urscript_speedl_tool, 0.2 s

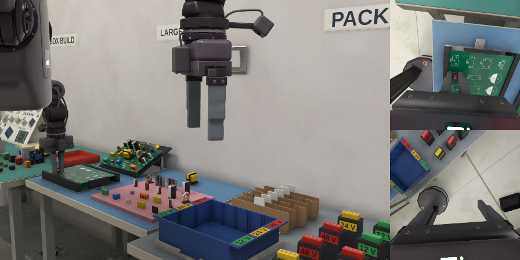R 13 87 597, 0 100 0, 24 0 -97, 110. L -497 374 1443, 0 100 0, 68 0 73, 15. Base. Camera 409, 0 16 99, 100 0 0

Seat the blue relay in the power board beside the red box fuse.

speedl(in_tool([0.000, 0.000, 0.000, 0.00, 0.00, 0.00]), a=5) # right
rq_move(0) # right
speedl(in_tool([0.001, 0.004, -0.018, 0.00, 0.00, 0.00]), a=5) # left
rq_move(204) # left
set_base([0.000, 0.000, 0.00])
